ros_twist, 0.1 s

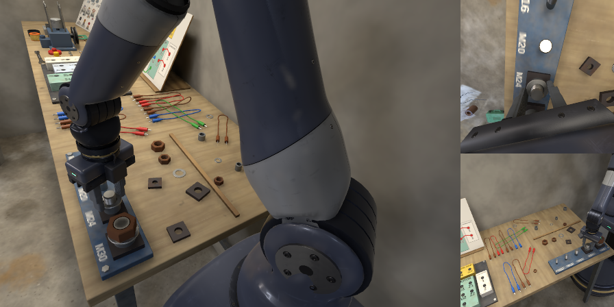R 420 132 59, 1 1 -100, 34 -94 0, 41. Base. Camera 14 225 483, 55 -59 -59, -65 -75 15

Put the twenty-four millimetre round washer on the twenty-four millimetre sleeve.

twist: {linear: {x: 0.000, y: 0.000, z: 0.000}, angular: {x: 0.00, y: 0.00, z: 0.00}}
gripper: {position: 0.053}
cmd_vel: {linear: {x: 0.000, y: 0.000}, angular: {z: 0.00}}
